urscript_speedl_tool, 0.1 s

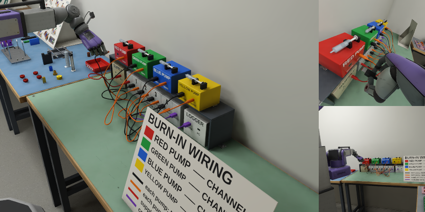R -270 552 1397, 23 94 27, 64 6 -77, 0, tips 19 35 105, 19 60 104, 7 32 69, -7 28 63, -17 31 56. Base. Camera 1530, 0 51 86, 100 1 0

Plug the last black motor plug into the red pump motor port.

speedl(in_tool([0.036, 0.009, 0.060, -0.02, -0.30, 0.08]), a=5)
rq_move(255)
set_thumb([0.000, 0.000, 0.000])
set_index([0.000, 0.000, 0.000])
set_middle([0.000, 0.000, 0.000])
set_ring([0.000, 0.000, 0.000])
set_little([0.000, 0.000, 0.000])
set_base([0.000, 0.000, 0.00])
